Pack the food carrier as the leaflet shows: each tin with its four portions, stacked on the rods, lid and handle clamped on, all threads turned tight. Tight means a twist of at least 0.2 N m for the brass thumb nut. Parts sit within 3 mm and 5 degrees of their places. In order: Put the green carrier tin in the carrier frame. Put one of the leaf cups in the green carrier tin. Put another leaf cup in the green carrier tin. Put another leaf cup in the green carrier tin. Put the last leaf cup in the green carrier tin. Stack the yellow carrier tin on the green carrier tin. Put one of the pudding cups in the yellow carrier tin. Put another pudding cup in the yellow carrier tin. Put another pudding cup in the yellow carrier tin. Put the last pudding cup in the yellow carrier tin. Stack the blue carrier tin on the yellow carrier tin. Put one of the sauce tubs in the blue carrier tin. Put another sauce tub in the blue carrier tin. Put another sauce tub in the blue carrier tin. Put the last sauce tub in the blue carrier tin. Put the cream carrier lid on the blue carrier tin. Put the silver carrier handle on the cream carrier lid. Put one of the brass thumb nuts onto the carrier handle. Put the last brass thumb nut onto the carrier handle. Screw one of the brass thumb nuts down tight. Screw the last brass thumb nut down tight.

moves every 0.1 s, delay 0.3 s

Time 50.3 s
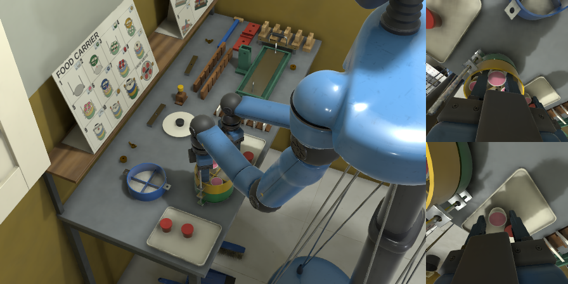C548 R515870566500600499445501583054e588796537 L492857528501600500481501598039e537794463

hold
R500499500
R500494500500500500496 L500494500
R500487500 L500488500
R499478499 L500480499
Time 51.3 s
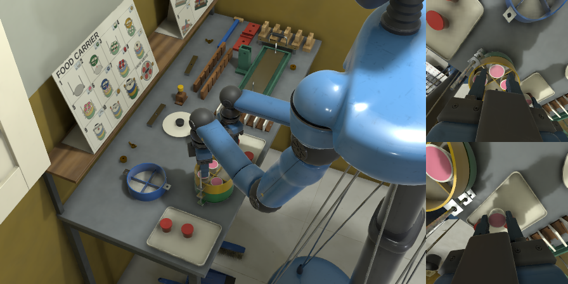C548 R514860566500600499446501584039e588796537 L491848528499600500482500598045e537794462

R479476470500511500500 L456512491500514508500
R493481463500512500500 L451513490500515509500
R509489459499512500500 L450513490501516510500
R520496458499511500500 L451512490502516510500
R521500462500509500500 L451512490502516510500
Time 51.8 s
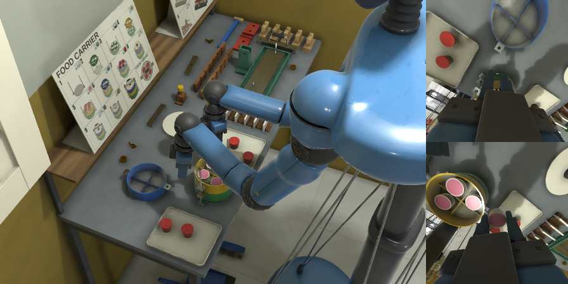C548 R501845553500600500463500593039e579793536 L472851524488599500503500600018e533793463

R517501470500507500500 L452512491502515510500
R510504482499504500500 L458511493502513508500
R505507491 L467510495503511506500
R502505497 L479509497502507504500
L491509498501503502500
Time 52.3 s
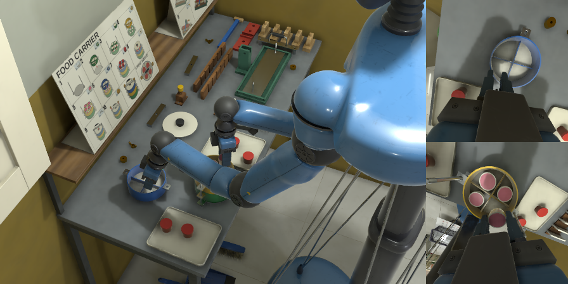C548 R510843533499600500480500598039e589796529 L445858518472596509532501595018e523789463

hold
hold
hold
L500500500
hold
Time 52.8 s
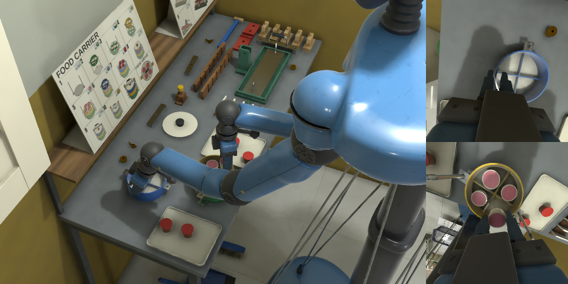C548 R511845532500600499481501598039e590797528 L437862517469594513540500592018e518787463

hold
R499500500 L499500501
hold
hold
hold
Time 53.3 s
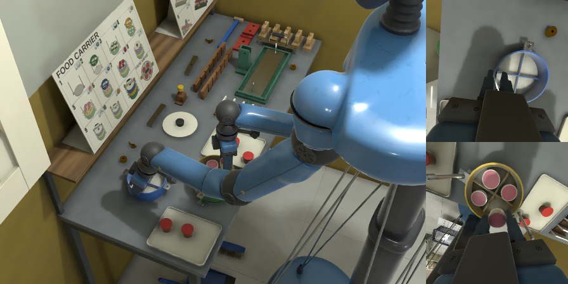C548 R511845532500600499481500598039e590797528 L437862517469594513540500592018e518787463

R500506500 L500504500
R499513500 L500508499
R500521500 L499513499
R500526500 L499517499500500501500
R500522500 L500514500
R500514499500500500510 L500509500500500500482
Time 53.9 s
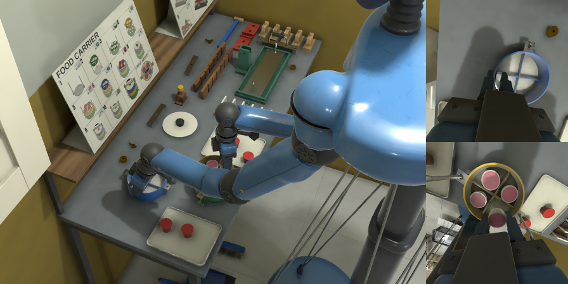C548 R511847532500600499481500598039e590797528 L437864517469594513540500592018e517787464

R501506499500500500506
hold
L501500500
R500500500
hold
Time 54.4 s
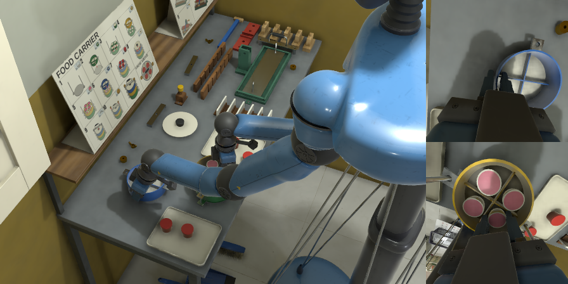C548 R510858532500600499481501598045e590797528 L437871517468594513540500592017e515785466

R500499500 L500499500
R500493500 L500494500
R500486500 L500486500
R502477501 L500474500
R507471502500500500509 L501465500
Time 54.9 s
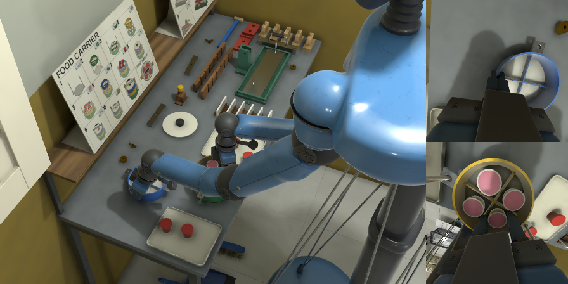C548 R511858532500600499481501598045e590797528 L437870517468594513540500592005e515785466

R519477505 L503467502
R530490510 L505475504500501500500
R532506520 L507482506500508500500
R527517531 L510486509501515500500
R521524537 L516486514501522500500
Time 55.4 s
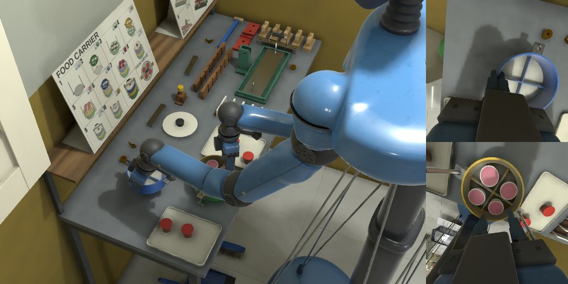C548 R514846533499600499481500598053e594798528 L437857517468594513540501592005e519788463

R517527539 L523485518501529500500
R515526537501501500500 L527485521501532499500
R513523532 L529484522500533499500
R509518521 L530483522500534499500
R504512509 L530483521501534499500
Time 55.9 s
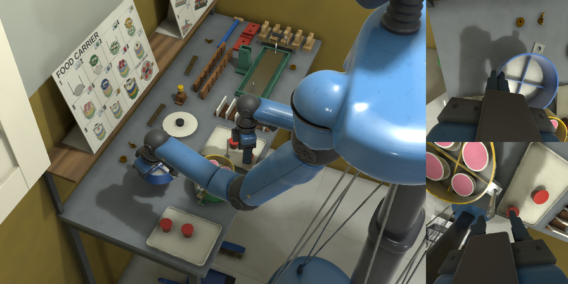C548 R528855550500600499481501598054e605799529 L445848524475594524569500573005e523790461

R501506503 L529483521501534499500
L530484520501535499500
L530483520501534499500
L529484519500532499500
L526486515500529499500
